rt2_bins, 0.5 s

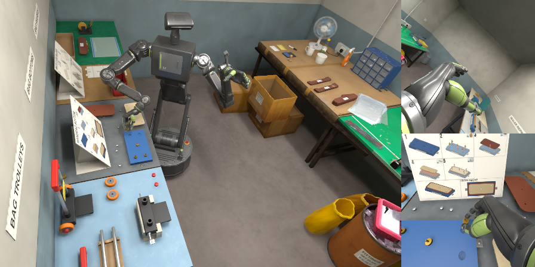R 499 -171 78, 59 13 -80, 21 -98 0, 6, tips 15 31 124, 15 60 126, 7 44 67, -10 41 60, -21 40 54. L 472 440 591, 99 -12 8, -10 -97 -22, 96, tips 15 12 123, 21 -106 124, 4 -106 125, -13 -107 122, -28 -104 102. Base. Camera 1685 335 1332, -72 -1 -70, -16 98 15

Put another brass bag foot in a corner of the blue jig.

0 130 135 108 128 128 128 255 129 136 125 130 121 125 128 128 126 127 129 127 128 129 127 128 128 128 128 128 128 0 128 128 128 128 128 128 128 128 128 128 128 128 128 128 128 128 128 128
